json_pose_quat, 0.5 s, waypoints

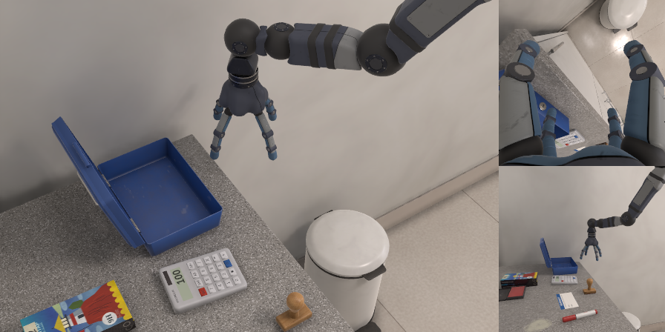R 187 -397 78, 0 0 -100, 0 100 0, 150, tips 0 -86 147, 86 0 147, 0 86 147, -86 0 147. Base. Camera 925 397 1100, -48 -50 -72, -72 69 0
{"arm": {"position": [0.187, -0.397, 0.078], "rotation": [0.000, 0.000, -1.000, 0.000], "gripper": 0.150, "thumb": [0.000, -0.086, 0.147], "index": [0.086, 0.000, 0.147], "middle": [0.000, 0.086, 0.147], "ring": [-0.086, 0.000, 0.147]}, "base": [0.000, 0.000, 0.000]}

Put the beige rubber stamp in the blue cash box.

{"arm": {"position": [0.206, -0.374, 0.076], "rotation": [-0.019, -0.017, -0.999, 0.030], "thumb": [0.000, -0.082, 0.147], "index": [0.082, 0.000, 0.147], "middle": [0.000, 0.082, 0.147], "ring": [-0.082, 0.000, 0.147]}, "base": [0.000, 0.001, -0.001]}
